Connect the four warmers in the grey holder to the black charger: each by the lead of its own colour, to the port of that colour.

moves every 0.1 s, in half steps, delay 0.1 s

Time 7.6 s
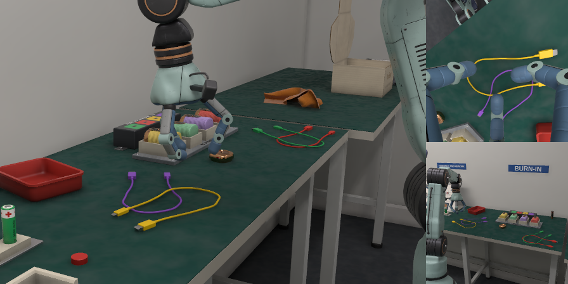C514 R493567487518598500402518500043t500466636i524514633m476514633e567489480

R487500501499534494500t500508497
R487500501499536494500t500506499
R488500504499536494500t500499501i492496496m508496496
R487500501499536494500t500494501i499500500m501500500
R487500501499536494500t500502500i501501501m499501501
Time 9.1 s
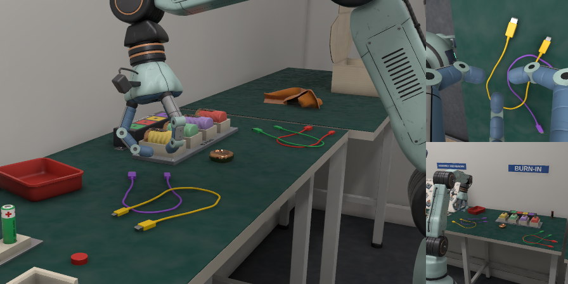C514 R482568487518594471451534580033t500475633i521512633m479512633e554495484

R486506502494536498500
R486504502494536498500
R486506502494536498500
R487506505496536499500
R488506504496536499500
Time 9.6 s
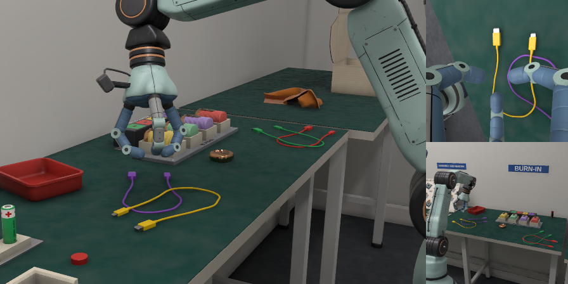C514 R478569488508592461481540590033t500475633i521512633m479512633e554495486

R488508504496536499500
R488508504493536500500
R488508504493536500500
R488510504494536501500
R488512504496536502500
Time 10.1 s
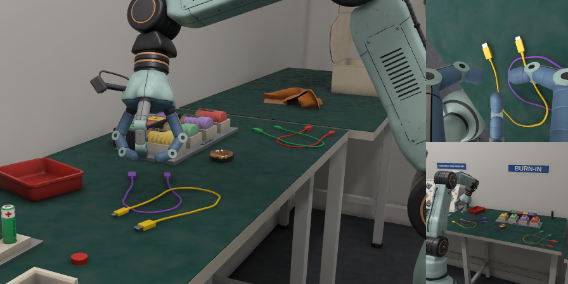C514 R474571488495589455512545588033t500475633i521512633m479512633e556494486

R488510504496536502500
R489510505495536504500
R490514503495534504500
R490514503495534504500
R488516504496536502500
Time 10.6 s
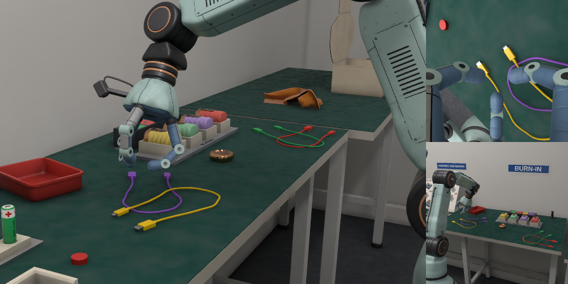C514 R471575489477587456539550577033t500475633i521512633m479512633e560492485

R490518503496536502500
R490520503495536504500
R489526505495532504500
R487536505498524503500
R488542504499514502500
